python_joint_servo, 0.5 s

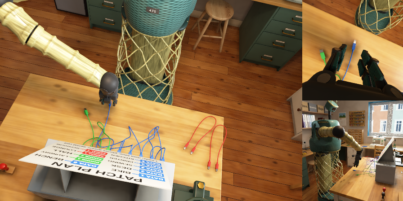R joints 98 37 52 121 89 64 74, 525 -124 90, -19 -7 -98, -11 99 -5, 44. Torso joints 788. Base. Camera 1090 76 1146, -50 1 -86, -19 98 12
arm.servo_j([1.710, 0.638, 0.909, 2.114, 1.554, 1.118, 1.293])
arm.gripper.move(0.044)
torso.move(0.788)
base.move(0.000, 0.000, 0.000)

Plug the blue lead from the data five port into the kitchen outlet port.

arm.servo_j([1.670, 0.673, 0.905, 2.109, 1.524, 1.046, 1.373])
